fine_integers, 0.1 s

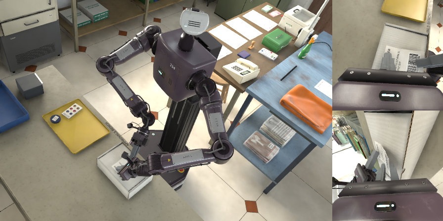R 428 198 99, 70 46 -54, -57 -9 -82, 13. L 517 217 91, 22 -61 -76, -94 -33 -1, 0. Base. Camera 930 785 1364, -50 -45 -74, -79 58 18
42838,19766,9946,-17800,12476,-4337,1271,51690,21660,9089,21422,-15243,7892,0,0,0,0

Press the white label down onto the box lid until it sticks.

40900,18959,10588,-17931,12451,-4257,1739,51622,21646,8602,21476,-15249,7806,29,14,-7,0
